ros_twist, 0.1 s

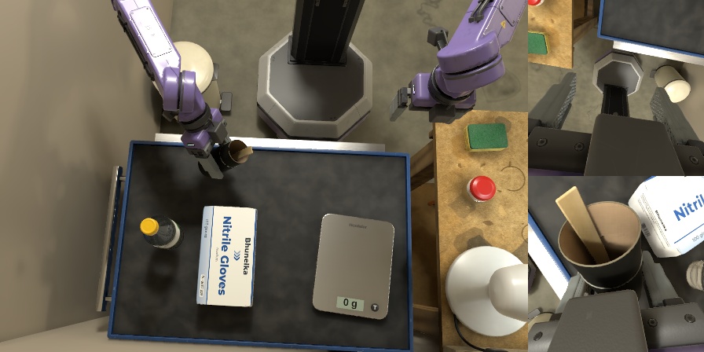R 588 -283 81, 46 36 -81, 87 -35 34, 58. L 523 104 268, 0 0 -100, 0 -100 0, 94. Camera 836 -174 1080, -22 -1 -98, -5 100 0

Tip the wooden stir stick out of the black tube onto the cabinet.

right_twist: {linear: {x: 0.031, y: -0.114, z: -0.014}, angular: {x: -0.65, y: -0.11, z: -0.17}}
right_gripper: {position: 0.054}
left_twist: {linear: {x: 0.000, y: 0.000, z: 0.000}, angular: {x: 0.00, y: 0.00, z: 0.00}}
left_gripper: {position: 0.094}
